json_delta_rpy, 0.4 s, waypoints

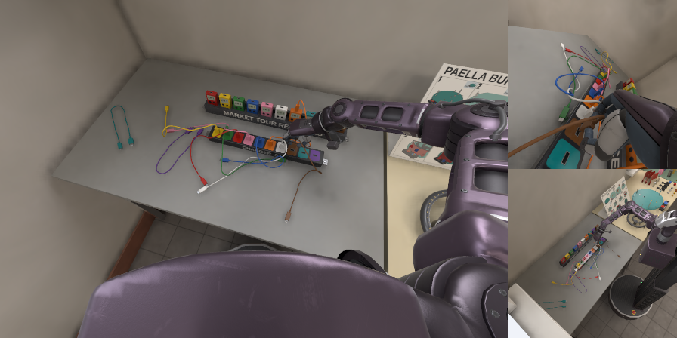R 500 -136 860, 1 5 -100, 28 96 6, 6, tips 15 25 91, 15 50 93, 6 38 52, -8 36 47, -18 35 43. Base. Head 0 63. Camera 114 -3 1433, 45 0 -89, 0 -100 0

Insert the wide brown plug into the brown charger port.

{"arm": {"position": {"x": 2.7, "y": -2.3, "z": -8.9}, "rotation": {"roll": 1.0, "pitch": -2.0, "yaw": 2.0}, "grip": 0.00, "thumb": {"thumb_x": 2.1, "thumb_y": 21.0, "thumb_z": -12.4}, "index": {"index_x": 4.2, "index_y": -19.4, "index_z": -14.2}, "middle": {"middle_x": 0.0, "middle_y": 0.0, "middle_z": -0.1}, "ring": {"ring_x": -0.1, "ring_y": 0.1, "ring_z": -0.2}, "little": {"little_x": 0.5, "little_y": 0.3, "little_z": 0.6}}, "base": {"forward": 0.1, "left": 0.1, "turn_left": 0.0}, "head": {"pan": 0.1, "tilt": -0.1}}
